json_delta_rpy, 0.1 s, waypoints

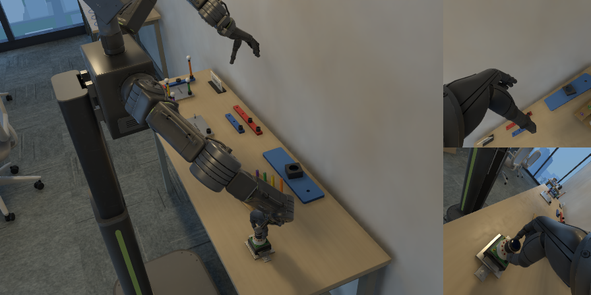R 295 -405 75, -1 1 -100, -12 99 1, 18, tips 12 18 104, 14 59 105, 5 38 58, -8 35 52, -18 34 47. L 474 -16 482, 0 0 -100, -100 0 0, 81, tips 13 10 103, 18 -89 104, 3 -90 105, -11 -90 102, -24 -88 86. Base. Camera -116 -1227 1079, 29 76 -58, 90 -42 -9

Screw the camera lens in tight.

{"right": {"position": {"x": -0.1, "y": -0.2, "z": -0.2}, "rotation": {"roll": -0.7, "pitch": -0.4, "yaw": 0.0}, "grip": 0.11, "thumb": {"thumb_x": -15.5, "thumb_y": 6.9, "thumb_z": 0.1}, "index": {"index_x": 15.1, "index_y": -6.2, "index_z": 0.1}, "middle": {"middle_x": 0.0, "middle_y": 0.0, "middle_z": 0.1}, "ring": {"ring_x": -0.1, "ring_y": 0.0, "ring_z": -1.0}, "little": {"little_x": 0.2, "little_y": 0.0, "little_z": 0.1}}, "left": {"position": {"x": 0.1, "y": 0.7, "z": 0.1}, "rotation": {"roll": -0.1, "pitch": 0.0, "yaw": 0.0}}, "base": {"forward": 0.2, "left": 0.5, "turn_left": 0.0}}
